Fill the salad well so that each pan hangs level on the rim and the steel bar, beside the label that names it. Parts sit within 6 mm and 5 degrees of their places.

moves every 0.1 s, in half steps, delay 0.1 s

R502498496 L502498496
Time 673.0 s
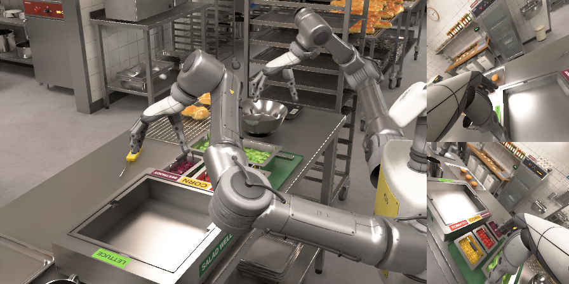C526 R543642617500600500401500513104t509490633i525612635m507613635r489613631e623639660 L462641535500600500599500487104t509510633i525388635m507387635r489387631e507629453

B500498498
B499491494
B498483489
R505500507 L505498507 B498474483
B497465477
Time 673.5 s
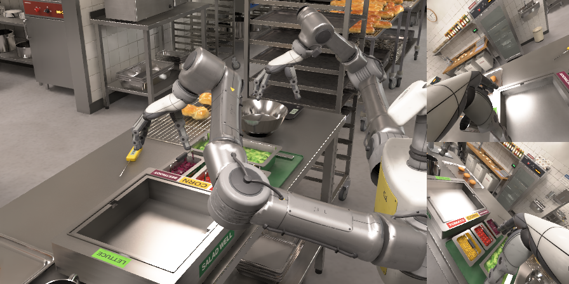C526 R546642623500600500401500515104t509490633i525612635m507613635r489613631e626640663 L463641542500600500599500485104t509510633i525388635m507387635r489387631e507629458

B496458472
B495451467
B494446464
B493442461
B493438458
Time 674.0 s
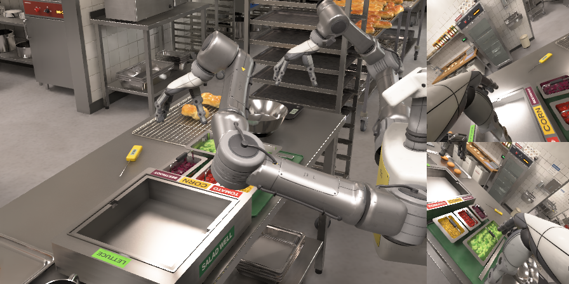C526 R566642656500600500403500526104t509490633i525612635m507613635r489613631e648640685 L475641585500600500597500474104t509510633i525388635m507387635r489387631e508629494

B493435456
B493435456
B492435456
B493437458
B493440460
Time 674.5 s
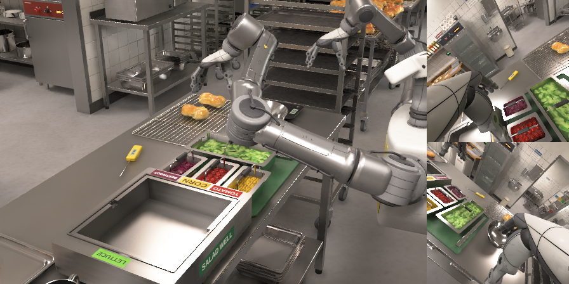C526 R601642697500600500409500541104t509490633i525612635m507613635r489613631e686640711 L499641642500600500591500459104t509510633i525388635m507387635r489387631e517629545

B494444462
B494449465
B496455470
B496463475
B497470480
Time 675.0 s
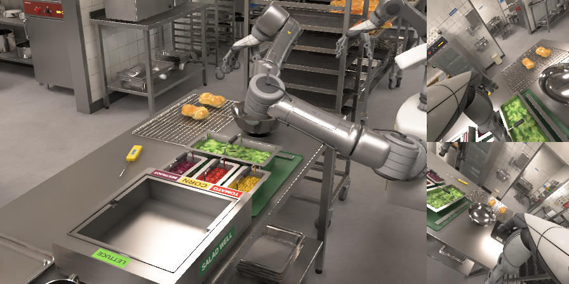C526 R633642726500600500415500552104t509490633i525612635m507613635r489613631e720639729 L525640683500600499585500448104t509510633i525388635m507387635r489387631e531629586

B498479485
B499488491
hold
hold
hold
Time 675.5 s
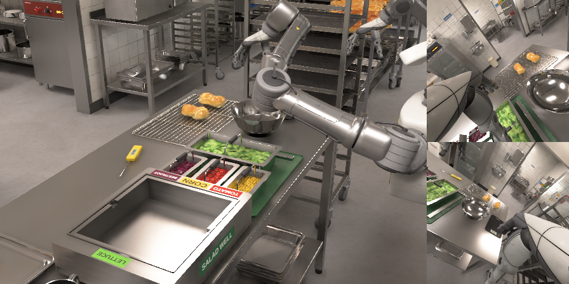C526 R642642732500600500417500555104t509490633i525612635m507613635r489613631e733639734 L533641694500600500583500445104t509510633i525388635m507387635r489387631e537629600

hold
hold
hold
hold
hold
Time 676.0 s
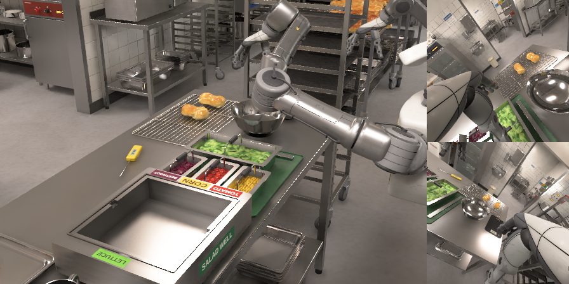C526 R642642733500600500417500555104t509490633i525612635m507613635r489613631e733640734 L533641694500600500583500445104t509510633i525388635m507387635r489387631e537629601

hold
hold
Rt501504501i500501500m500496500r500496500
Rt501506501i501500500m500487501r500488502
Rt501506501i502486504m501487501r500487502
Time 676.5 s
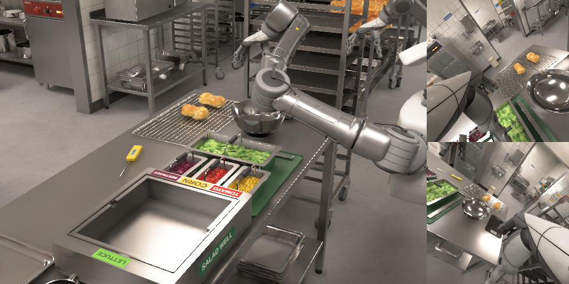C526 R642642732500600500417500555103t509492634i525612635m507611635r489611631e733639734 L533641694500600500583500445104t509510633i525388635m507387635r489387631e537629601

Rt501508500i505486503m502492502r499487502
Rt502510500i505486503m501490501r497487501
Rt502509500i503486502m500490501r497487500
Ri500486501m500489500r498487500
Ri498486501m500490500r500487499
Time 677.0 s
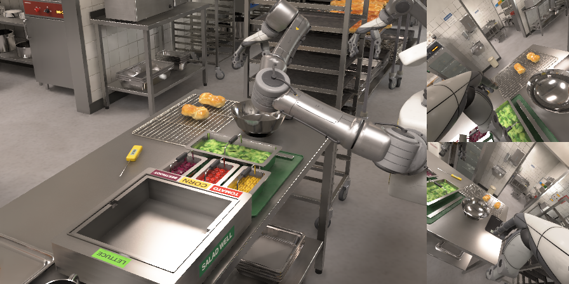C526 R642642732500600500417500555071t511505634i531592639m508592637r486589634e733639734 L533641694500600500583500445104t509510633i525388635m507387635r489387631e537629600

Ri498486500m500490500r501487498
Ri498487499m499490500r501487497
Ri498487499m499490499r501488497
Ri498488498m499490499r501488496
Ri498490498m500490499r501488496
